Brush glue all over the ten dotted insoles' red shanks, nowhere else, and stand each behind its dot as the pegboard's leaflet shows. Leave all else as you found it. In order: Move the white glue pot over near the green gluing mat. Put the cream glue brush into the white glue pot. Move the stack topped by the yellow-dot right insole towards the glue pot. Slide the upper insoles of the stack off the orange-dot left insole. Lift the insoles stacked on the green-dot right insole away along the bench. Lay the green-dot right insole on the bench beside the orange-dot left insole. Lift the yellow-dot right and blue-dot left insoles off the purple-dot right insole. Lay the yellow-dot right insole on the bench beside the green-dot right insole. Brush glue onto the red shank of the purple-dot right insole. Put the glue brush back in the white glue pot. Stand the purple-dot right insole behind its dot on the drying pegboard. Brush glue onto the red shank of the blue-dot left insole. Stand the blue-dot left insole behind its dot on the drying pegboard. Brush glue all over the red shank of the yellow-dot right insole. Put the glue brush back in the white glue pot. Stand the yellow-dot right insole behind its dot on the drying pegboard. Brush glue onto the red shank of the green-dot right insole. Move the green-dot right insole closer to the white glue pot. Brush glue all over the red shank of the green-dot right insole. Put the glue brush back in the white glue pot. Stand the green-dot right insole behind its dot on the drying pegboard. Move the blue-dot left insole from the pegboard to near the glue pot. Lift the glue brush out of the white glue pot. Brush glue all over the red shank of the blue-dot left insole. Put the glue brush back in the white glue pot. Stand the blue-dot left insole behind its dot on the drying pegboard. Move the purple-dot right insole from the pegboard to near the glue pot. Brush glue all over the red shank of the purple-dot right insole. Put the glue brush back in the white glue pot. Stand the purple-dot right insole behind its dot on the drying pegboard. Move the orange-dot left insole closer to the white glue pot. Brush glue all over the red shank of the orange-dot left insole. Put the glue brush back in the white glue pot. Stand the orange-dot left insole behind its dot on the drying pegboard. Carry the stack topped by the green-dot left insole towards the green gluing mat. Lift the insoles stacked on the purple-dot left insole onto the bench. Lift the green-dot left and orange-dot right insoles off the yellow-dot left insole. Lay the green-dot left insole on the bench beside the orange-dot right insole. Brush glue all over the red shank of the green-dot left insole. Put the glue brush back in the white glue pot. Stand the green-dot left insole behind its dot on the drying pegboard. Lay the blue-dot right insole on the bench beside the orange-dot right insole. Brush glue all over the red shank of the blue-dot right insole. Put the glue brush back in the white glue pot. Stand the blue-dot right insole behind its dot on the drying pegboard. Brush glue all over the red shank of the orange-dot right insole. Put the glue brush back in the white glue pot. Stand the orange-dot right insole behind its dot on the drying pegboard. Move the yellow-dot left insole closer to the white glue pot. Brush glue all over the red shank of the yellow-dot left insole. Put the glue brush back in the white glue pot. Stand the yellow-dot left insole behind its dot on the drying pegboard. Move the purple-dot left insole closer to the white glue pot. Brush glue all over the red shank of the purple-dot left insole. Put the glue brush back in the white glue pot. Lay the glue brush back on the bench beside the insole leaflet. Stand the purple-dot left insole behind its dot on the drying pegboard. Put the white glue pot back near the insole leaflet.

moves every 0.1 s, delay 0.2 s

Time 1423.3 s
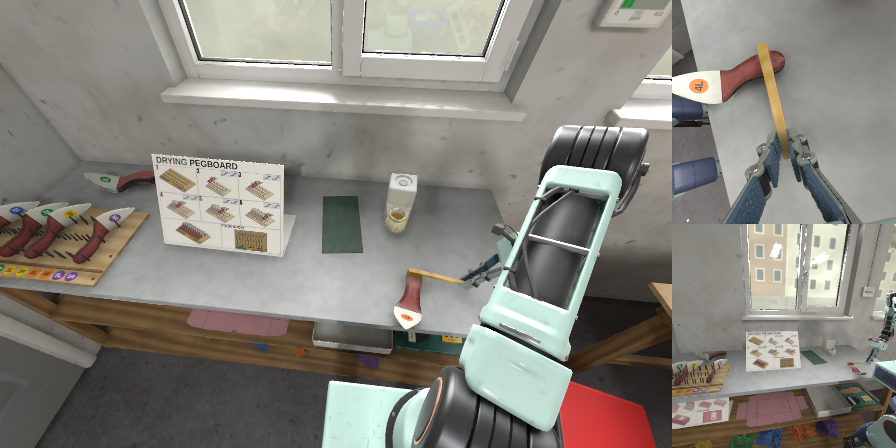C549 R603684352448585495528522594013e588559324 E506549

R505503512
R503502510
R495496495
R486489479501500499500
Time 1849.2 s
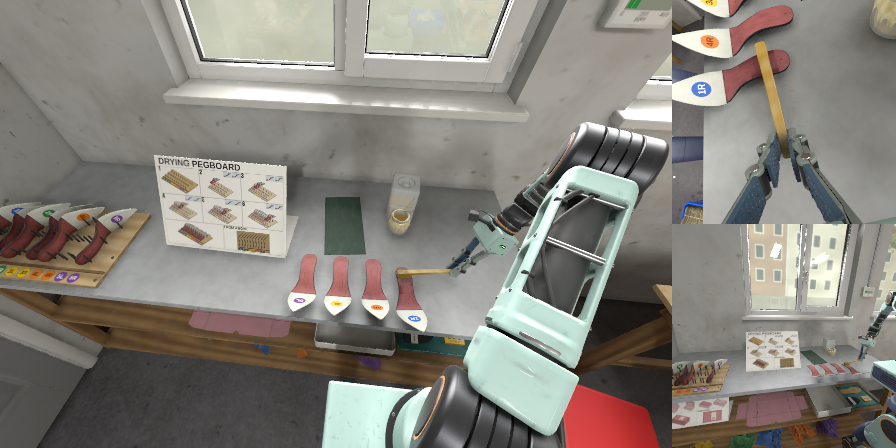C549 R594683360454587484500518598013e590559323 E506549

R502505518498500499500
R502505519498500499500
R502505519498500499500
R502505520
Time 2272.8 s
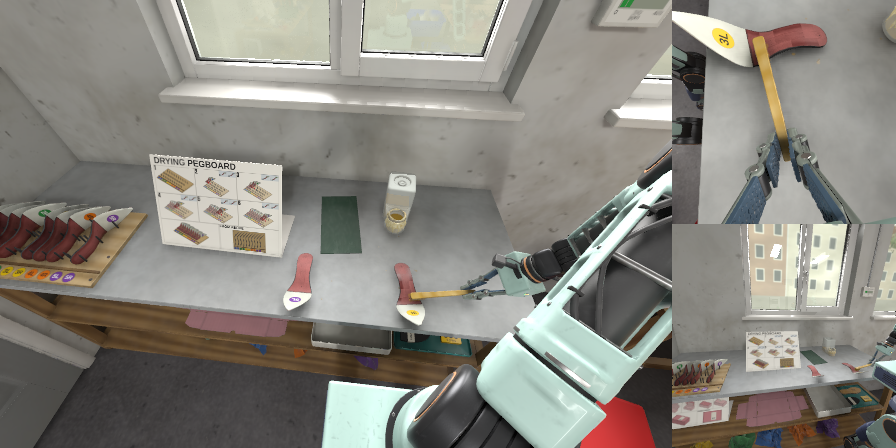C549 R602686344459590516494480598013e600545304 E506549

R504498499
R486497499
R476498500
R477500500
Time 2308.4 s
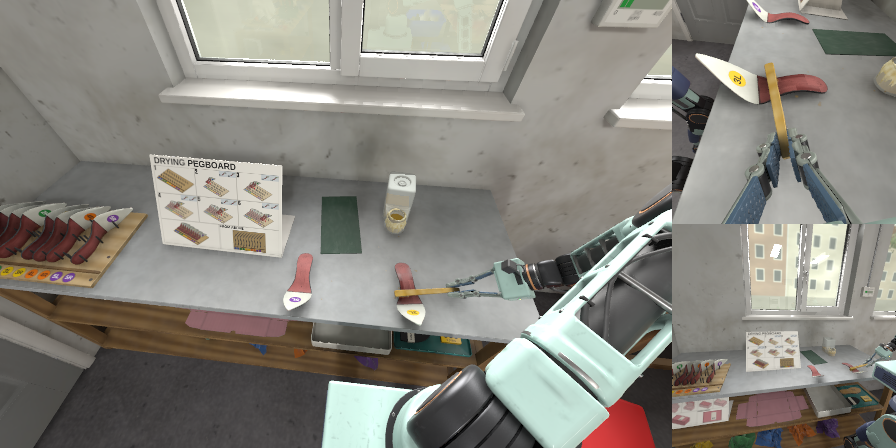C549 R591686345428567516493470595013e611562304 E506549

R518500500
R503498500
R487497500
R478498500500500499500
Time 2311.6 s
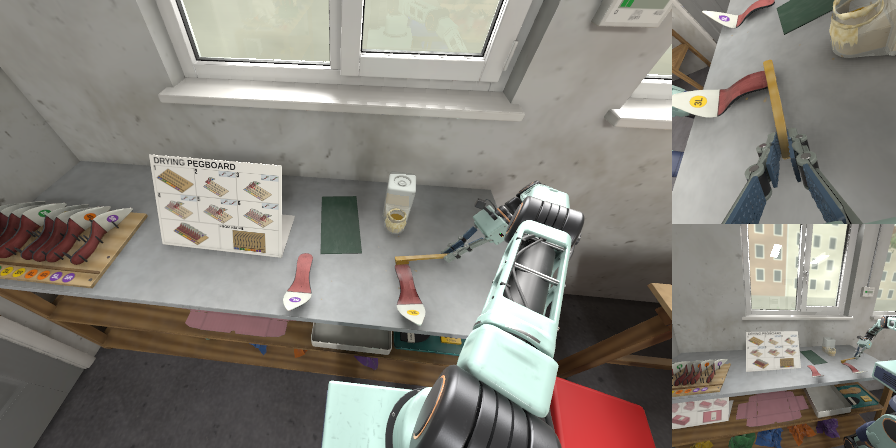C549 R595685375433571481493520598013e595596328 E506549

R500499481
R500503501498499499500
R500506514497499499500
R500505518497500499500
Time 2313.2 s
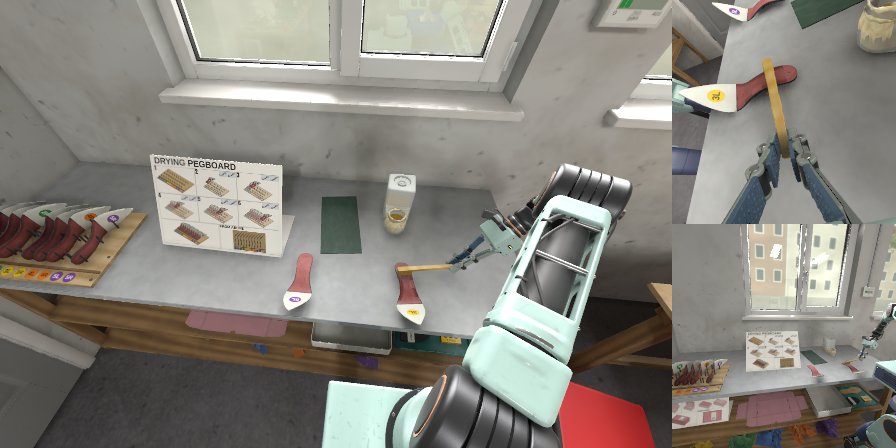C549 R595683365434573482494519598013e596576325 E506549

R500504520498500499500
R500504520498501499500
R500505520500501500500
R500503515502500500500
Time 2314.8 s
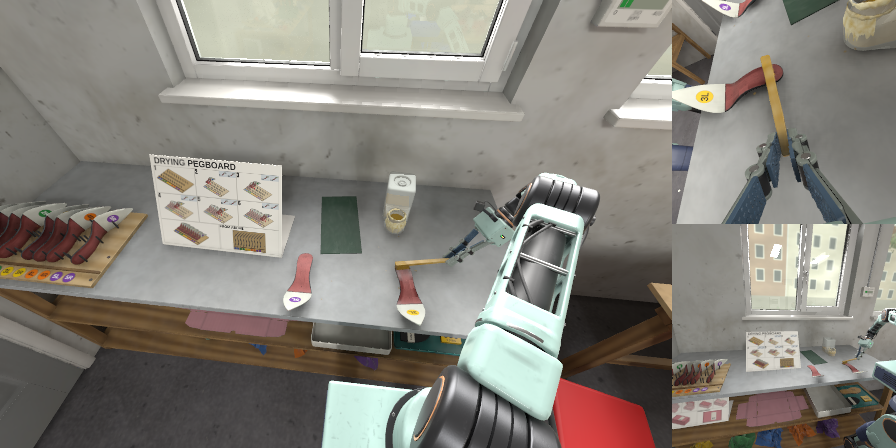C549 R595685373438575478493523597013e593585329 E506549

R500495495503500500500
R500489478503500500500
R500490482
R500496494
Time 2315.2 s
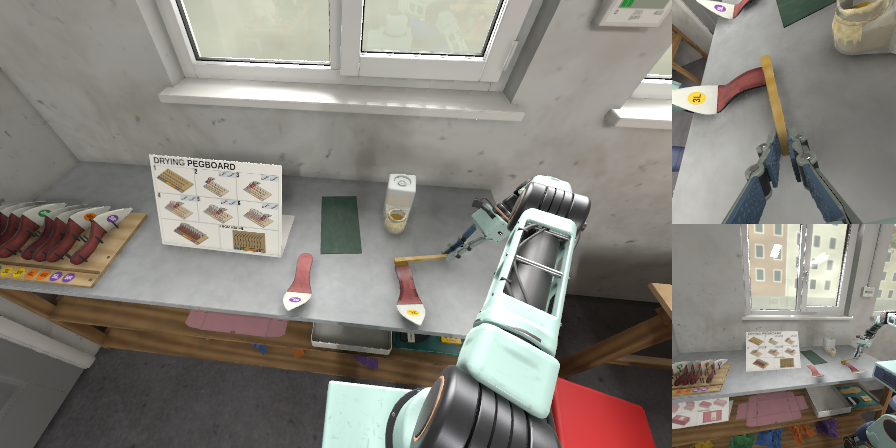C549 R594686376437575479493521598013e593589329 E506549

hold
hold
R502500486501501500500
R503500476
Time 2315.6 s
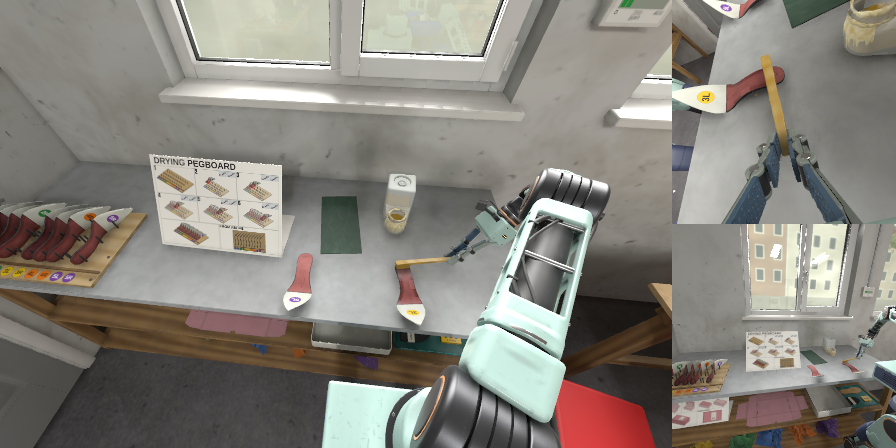C549 R595683372438576480493520598013e593580328 E506549

R503500483
R501503499499500499500
R499505512497500499500
R499504518497500499500
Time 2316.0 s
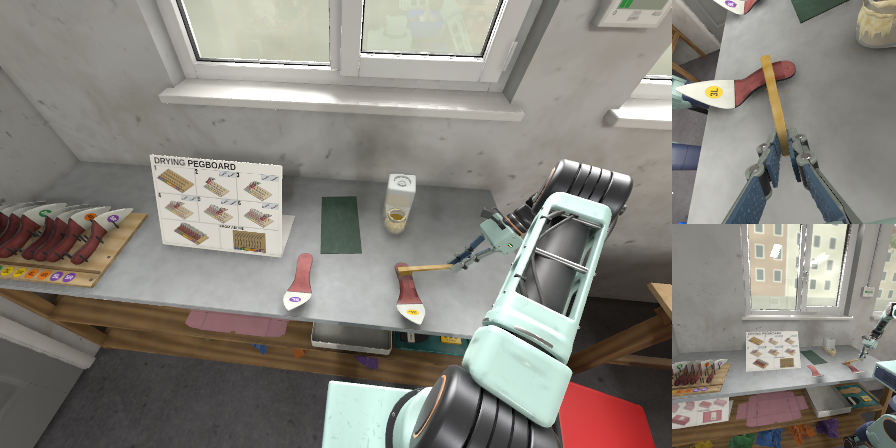C549 R596683365437576482495519598013e595575326 E506549

R501504519498500499500
R501504519499500499500
R501505520
R501504517502500499500
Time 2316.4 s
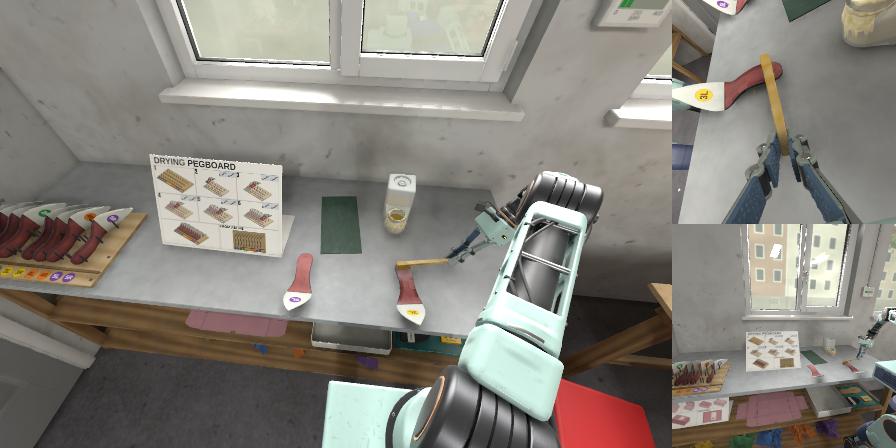C549 R596685373439576479495523597013e593583328 E506549

R500497500503500500500
R499490482503501500500
R499489468
R499493464501500500500
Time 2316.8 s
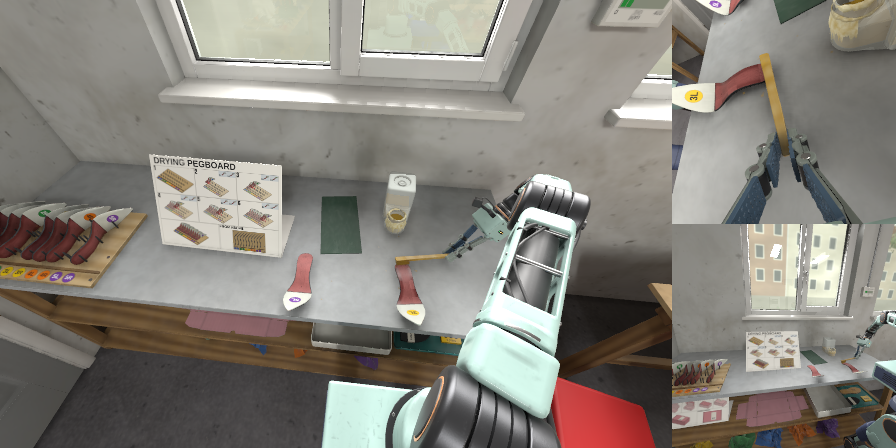C549 R596685375439577481495520598013e593588329 E506549

R500499479500499500500
R500503499
R500505514497499500500
R500505519497499499500
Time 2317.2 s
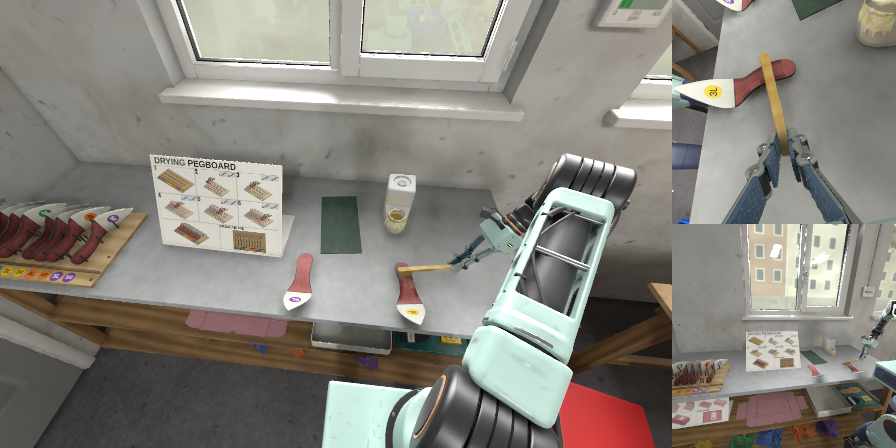C549 R596683365439578483495519598013e594572326 E506549

R501505519498500499500
R501504519498500499500
R501504520500500499500
R501504517502500499500
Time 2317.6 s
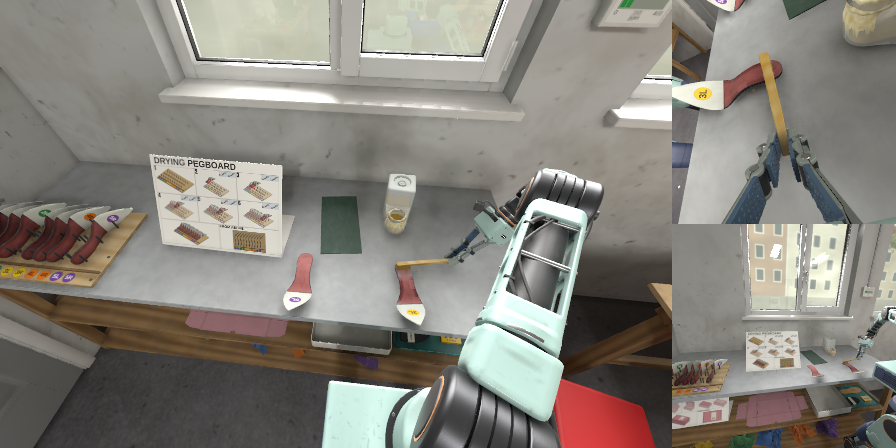C549 R596685373440577479495523597013e593581329 E506549

R500497500503501500500
R499490482503501500500
R499489468503500500500
R499494464
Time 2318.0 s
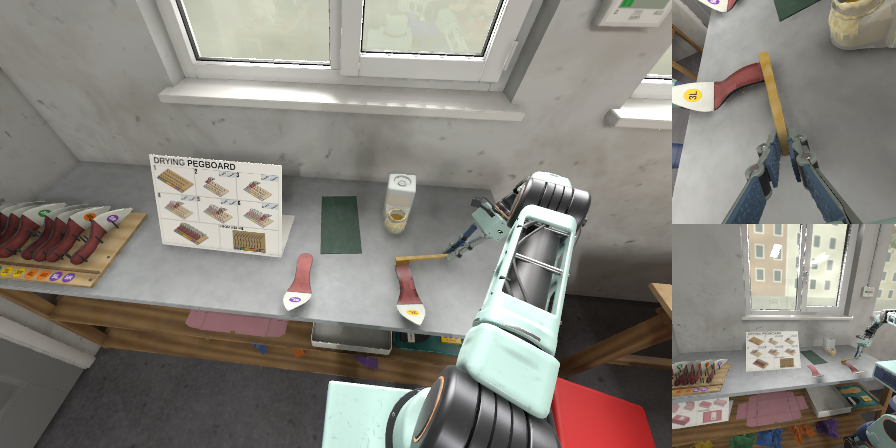C549 R596685375441578480495521598013e592587329 E506549

R500499479
R500503499498499500500
R500505513497499499500
R500505519497500499500
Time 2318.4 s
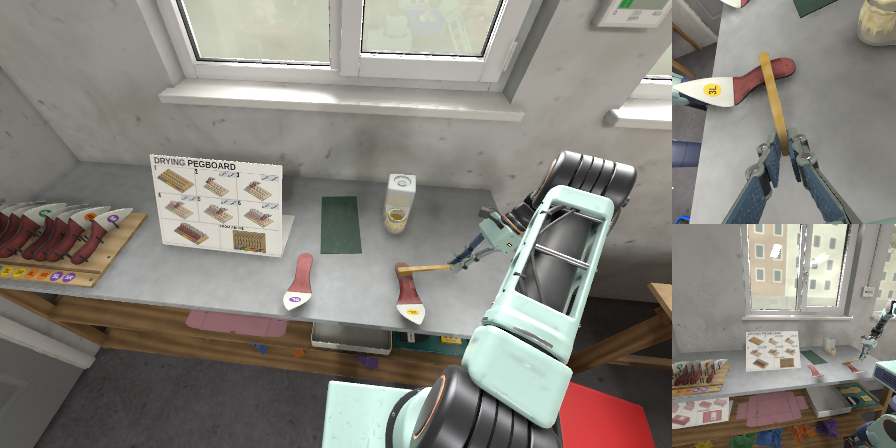C549 R596683365441579482495519598013e593571326 E506549

R500504520498500499500
R501505519499500499500
R501505520
R500503517502501500500
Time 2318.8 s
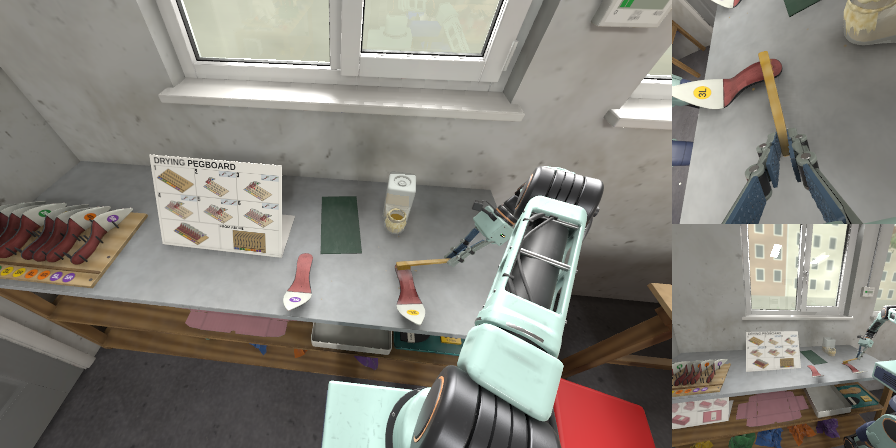C549 R595685373442579478494523597013e592580329 E506549

R500497500503500500500
R499490482503500500500
R499489468
R500493464501500500500
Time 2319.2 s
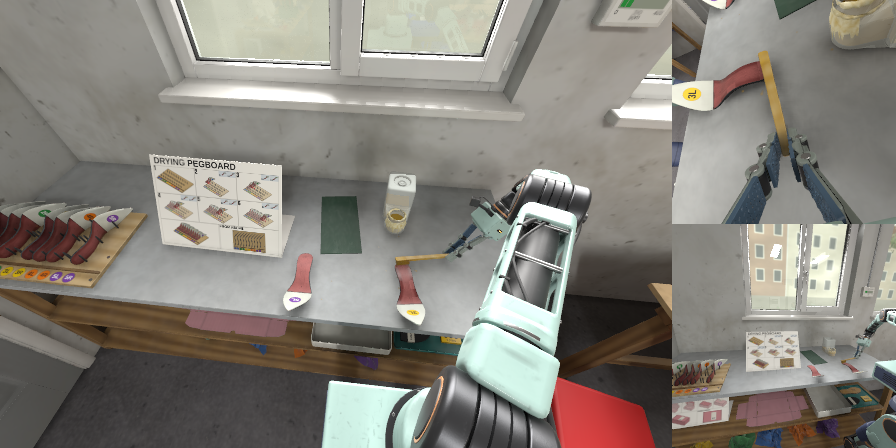C549 R596685375442579480494521598013e591585330 E506549

R500499479
R500503499499499499500
R500506513497499499500
R500505519497500499500
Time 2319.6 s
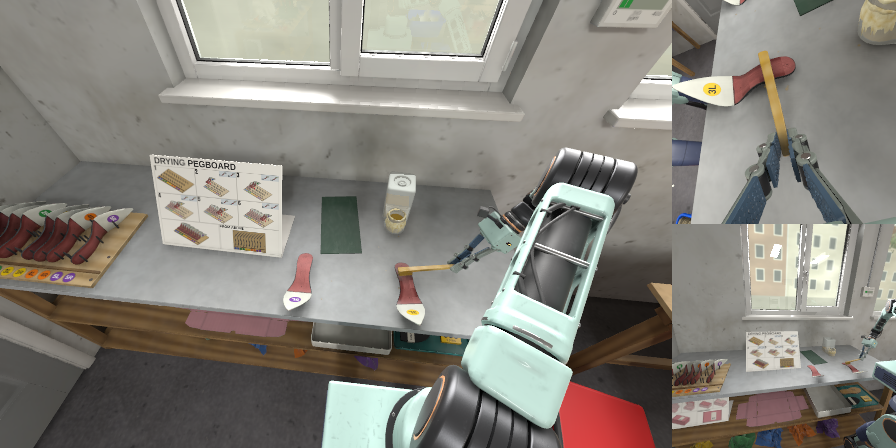C549 R595683365442580482495519598013e592570326 E506549

R500504520498500499500
R500504519499500499500
R500505521
R501504517502500500500
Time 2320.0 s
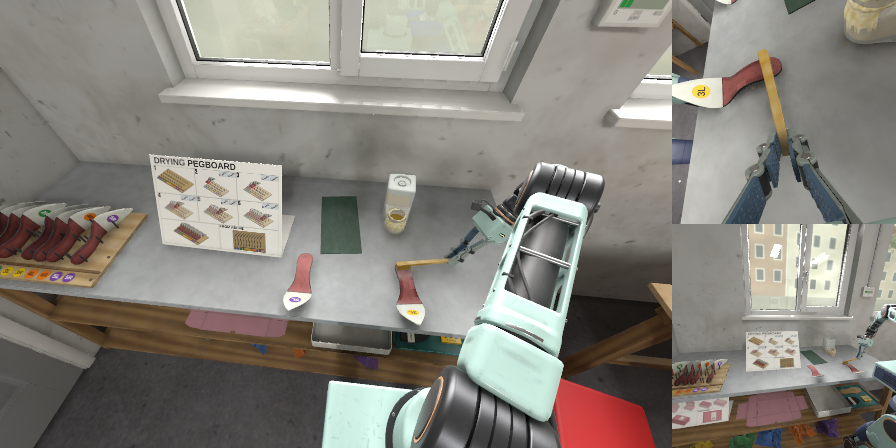C549 R595685373444580478494523597013e591578329 E506549

R506495494503500500500
R511486469505501500500
R513486458512501500500
R512492458519500501500
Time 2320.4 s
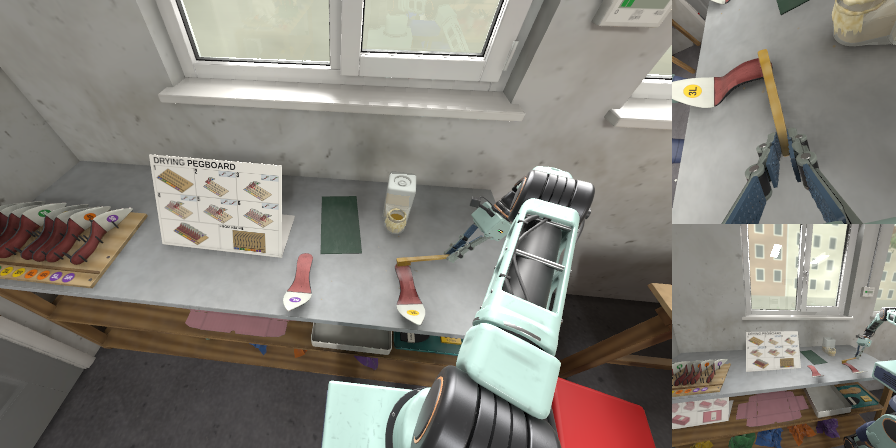C549 R597684374444581480494520598013e591583329 E506549

R507496471515499501500
R503498487
R500500499500499500500
hold
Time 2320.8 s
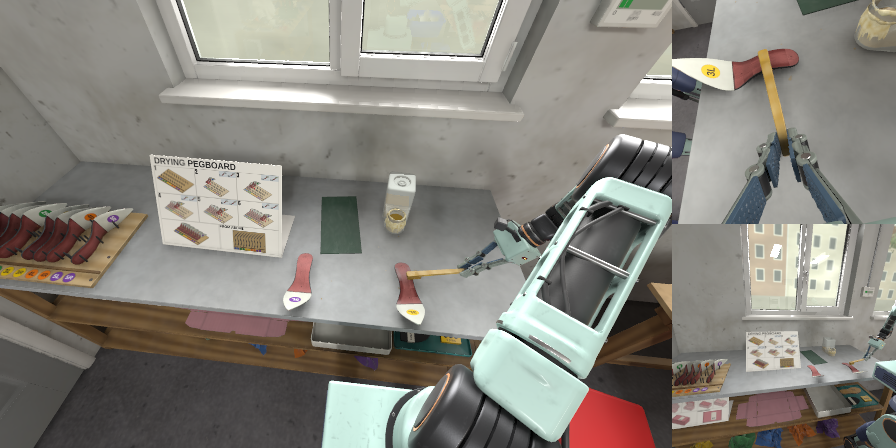C549 R601681360443582499495498600013e598560318 E506549

R500501499501500500500
R504505485511500501500
R509510467525500502500e532485456
R504508468523500502500
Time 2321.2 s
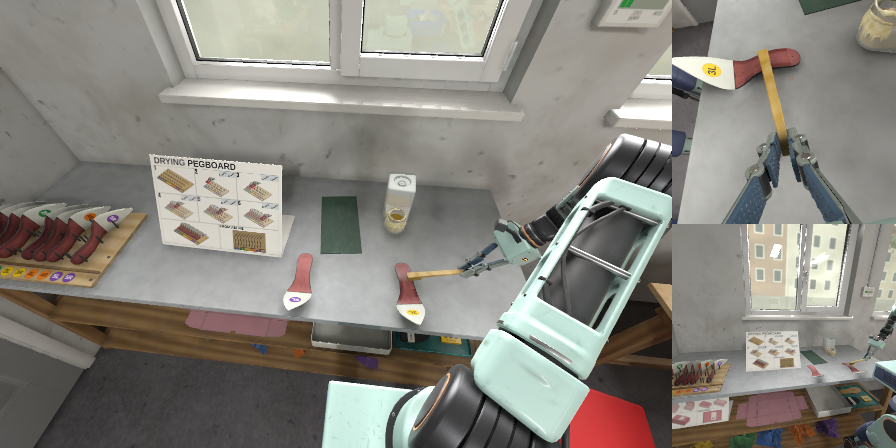C549 R601681359444583500494496600013e598560317 E506549

R491503484511500501500
R488502499
R495503501499500499500
R507502499
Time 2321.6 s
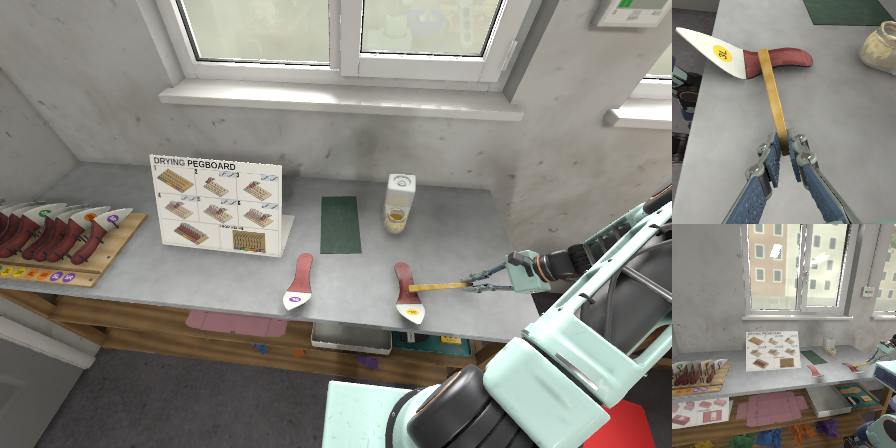C549 R601684349442579520495471596013e608554303 E506549

R514501499
R517500500
R517500501500500499500
R507498500
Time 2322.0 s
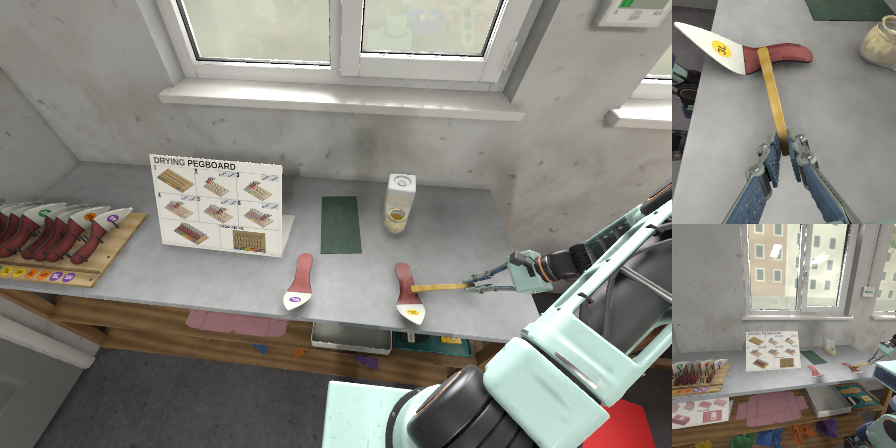C549 R604685349442579520495472596013e608555303 E506549

R492496500
R482497500
R480500500
R487502500
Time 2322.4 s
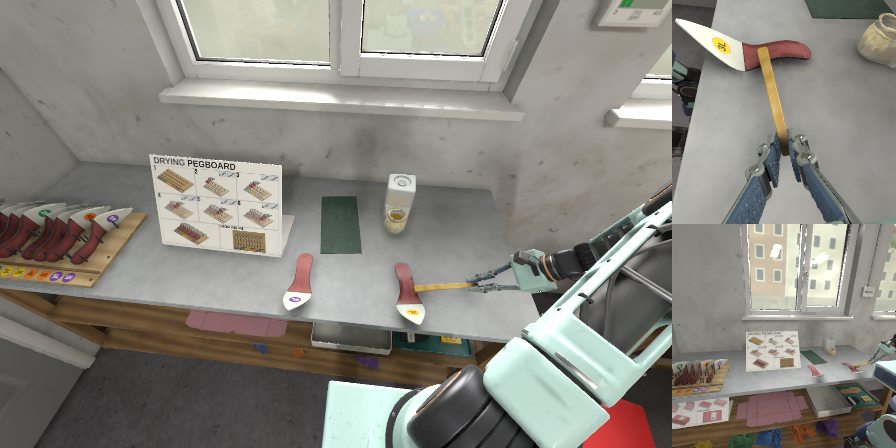C549 R605684349443580520495472596013e608555303 E506549

R497502500
R507502500500501500500
R514501500500501499500
R517500500
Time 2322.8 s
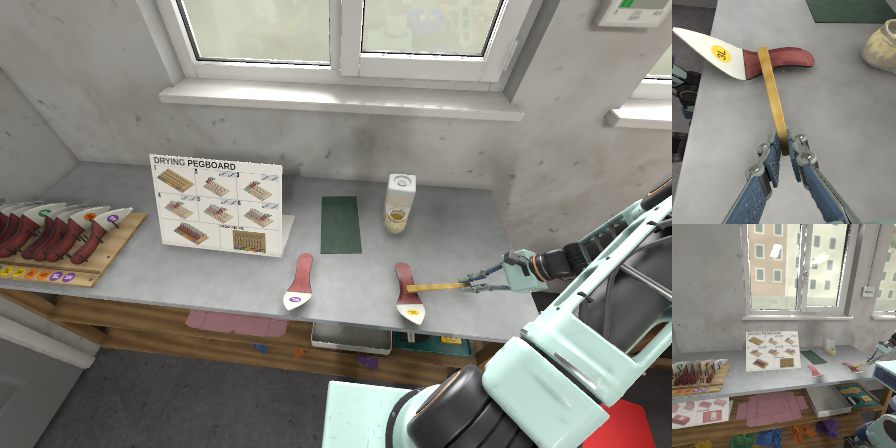C549 R601685349443580520495472596013e607553303 E506549

R518500500
R507499500
R492496500
R482497500
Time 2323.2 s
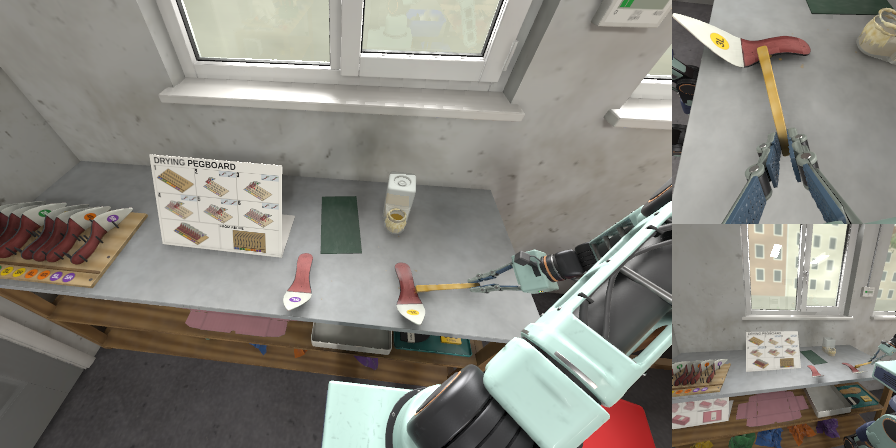C549 R607685349444580520495472596013e609555303 E506549

R479500500
R487502500500500500500
R497502500500500499500
R506501499
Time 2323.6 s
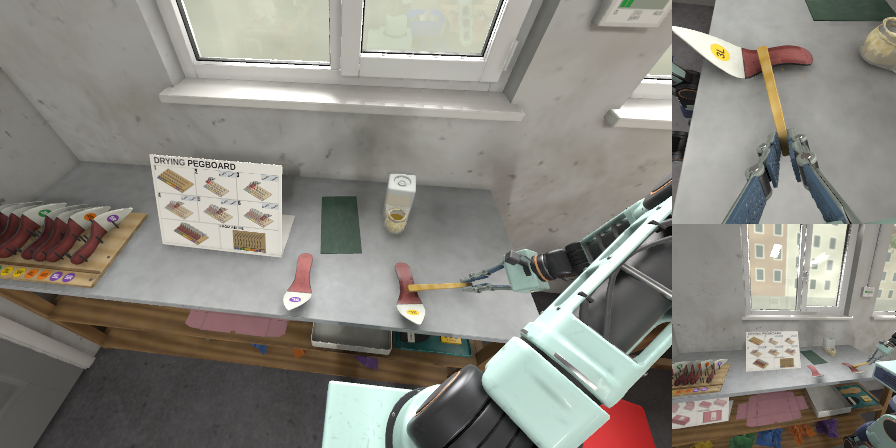C549 R600684349444580521495472596013e607552303 E506549

R513501500
R518501500
R519500500500500499500
R507498500
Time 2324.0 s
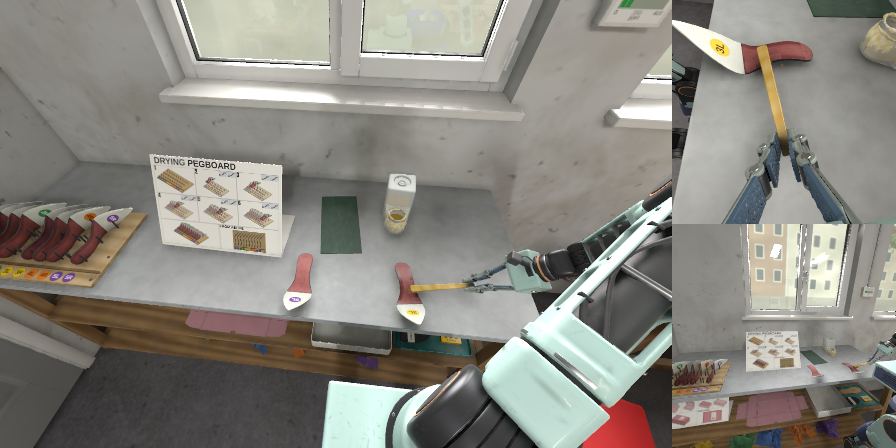C549 R603685349445581520495472596013e607553303 E506549

R491497500
R482498500
R480499500
R487501500
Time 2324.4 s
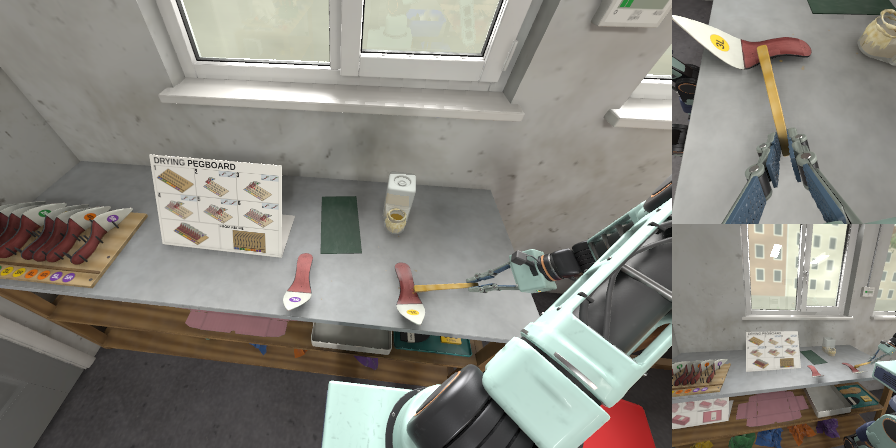C549 R605684349446581521495472596013e607553303 E506549

R496502500500501500500
R506502500
R514501500500500499500
R518500500
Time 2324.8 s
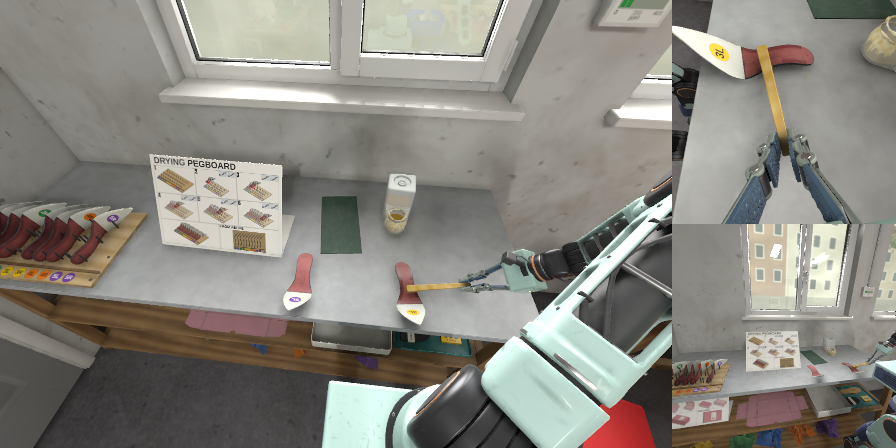C549 R600684349446582521495472596013e606551303 E506549

R518500500
R507499500
R492497500
R482497500
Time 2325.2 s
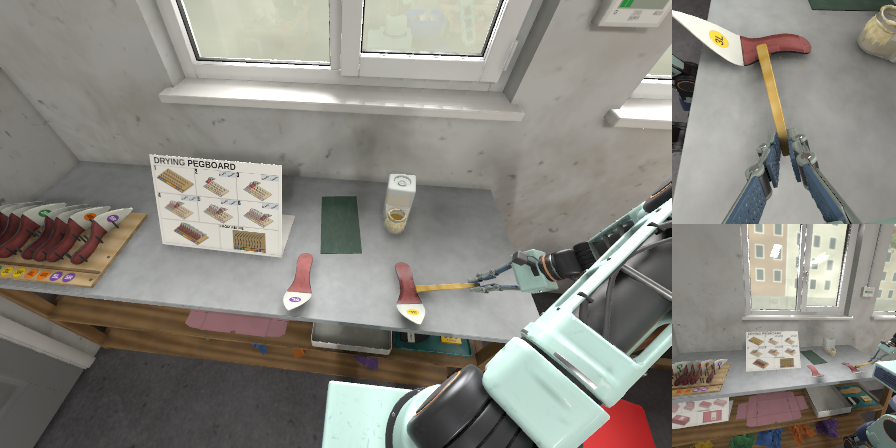C549 R608685349447582521495472596013e607554303 E506549

R480499500
R487502500500500500500
R497502500
R506501500500500499500
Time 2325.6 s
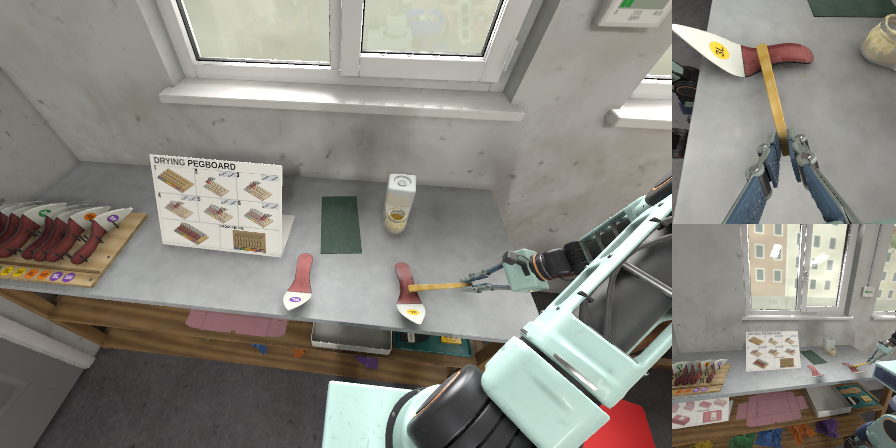C549 R600684349447582521495472596013e605551303 E506549

R514501500
R518500500
R517500501500501500500
R511499501
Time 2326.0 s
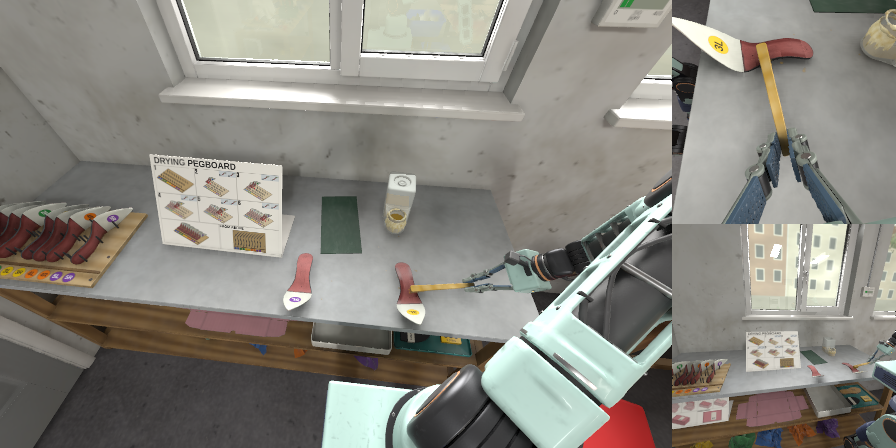C549 R604684349448583521494472596013e606551303 E506549

R504497500
R500497500500500499500
hold
hold
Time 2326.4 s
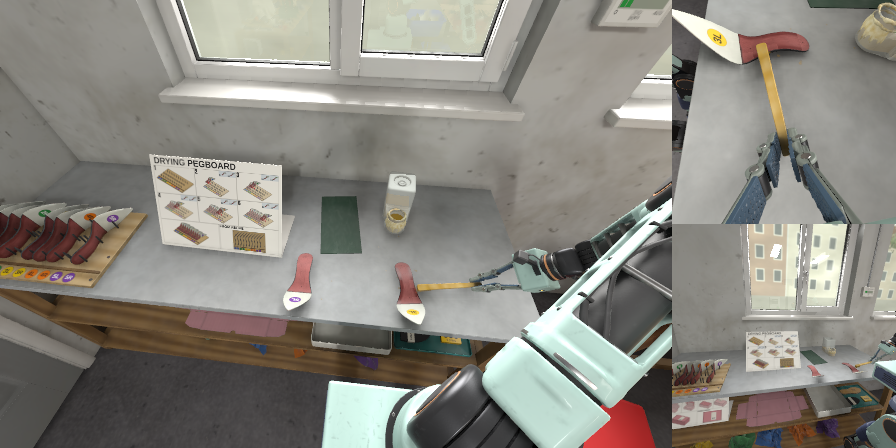C549 R608684349448583521495472596013e607552302 E506549

hold
R495503489494500500500
R489506479490500500500
R483505485493500500500
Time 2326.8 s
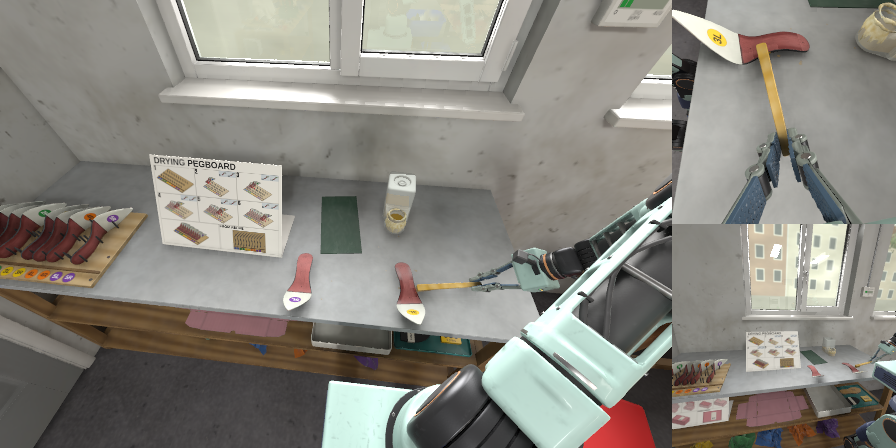C549 R608683349449583521495472596013e606552302 E506549

R480503494497500500500
R488502499
R499502500
R511501500500500500500
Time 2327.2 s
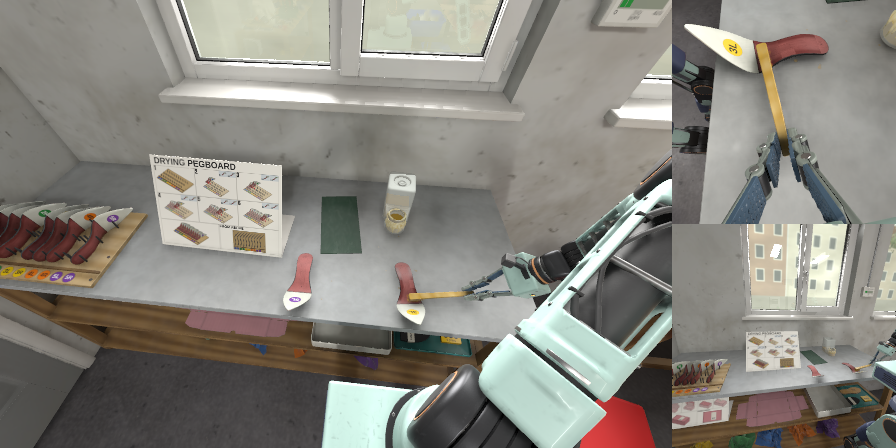C549 R600686343449585513495482598013e603550305 E506549

R518500500500500499500
R522500501
R519500501500500499500
R503499500
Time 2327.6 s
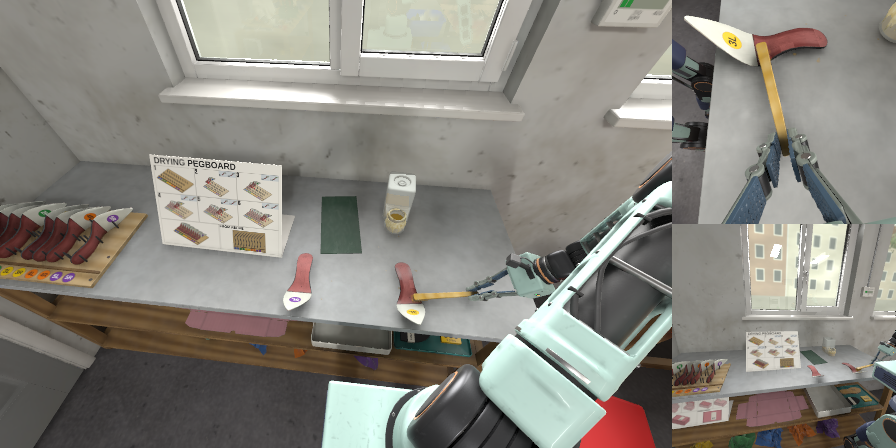C549 R606686343450585513495482598013e604551305 E506549

R486497499
R477498500
R477500500
R487502500
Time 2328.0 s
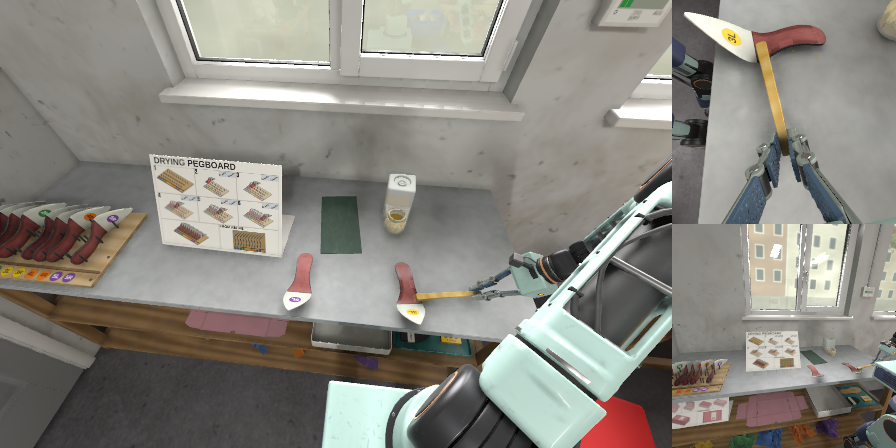C549 R605685343450586513495482598013e604551305 E506549

R499502500500500500500
R510501500
R518500500500501499500
R522500500
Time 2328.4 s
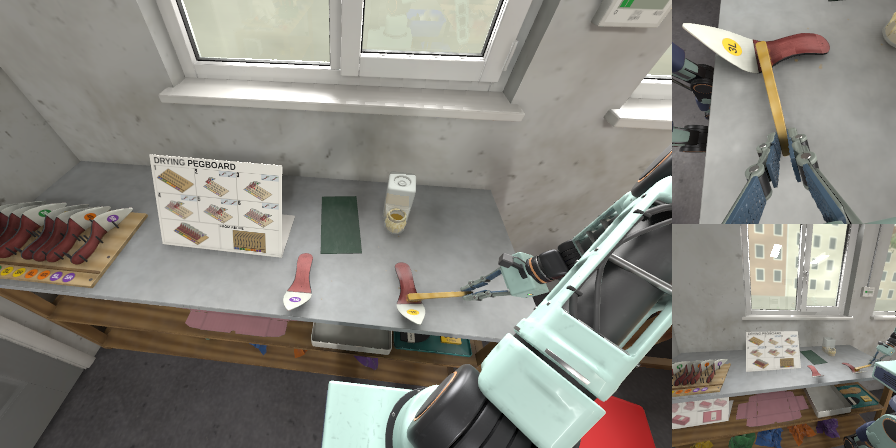C549 R601686343450586513495482598013e602549305 E506549

R520500500500500499500
R504498500
R486497500
R476498500
